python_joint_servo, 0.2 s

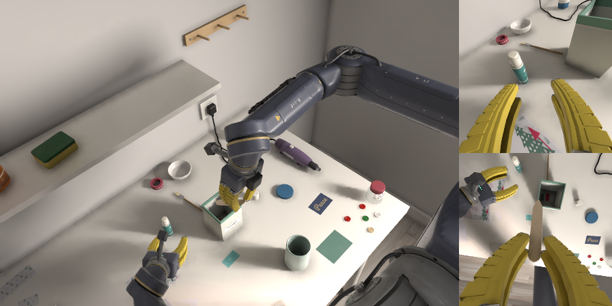R joints 89 -3 -88 98 -135 110 -123, 480 176 303, 15 6 -99, 14 -99 -4, 22. L joints 19 49 -34 88 -101 37 -56, 631 331 47, 61 -57 -55, -69 -72 -2, 56. Camera 30 485 1068, 57 -38 -73, -61 -79 -6
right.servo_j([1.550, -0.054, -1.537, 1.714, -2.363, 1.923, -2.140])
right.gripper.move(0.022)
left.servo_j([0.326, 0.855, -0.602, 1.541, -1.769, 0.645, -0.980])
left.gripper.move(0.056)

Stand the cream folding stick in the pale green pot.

right.servo_j([1.519, -0.015, -1.462, 1.782, -2.305, 2.039, -1.954])
right.gripper.move(0.016)
left.servo_j([0.198, 0.776, -0.482, 1.573, -1.848, 0.406, -0.796])
left.gripper.move(0.055)
